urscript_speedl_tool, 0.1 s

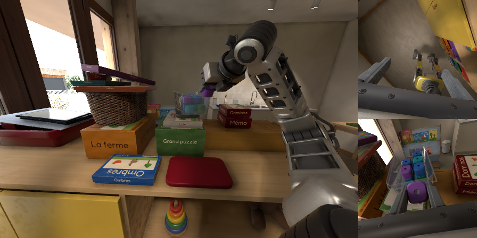R 105 12 451, -21 43 88, 97 0 23, 37. L -389 20 10, 0 100 0, 75 0 66, 110. Camera 294, 0 27 96, 100 0 0

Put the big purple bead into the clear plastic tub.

speedl(in_tool([0.133, -0.068, 0.116, -0.03, -0.41, 0.03]), a=5) # right
rq_move(192) # right
speedl(in_tool([0.000, 0.000, 0.000, 0.00, 0.00, 0.00]), a=5) # left
rq_move(0) # left
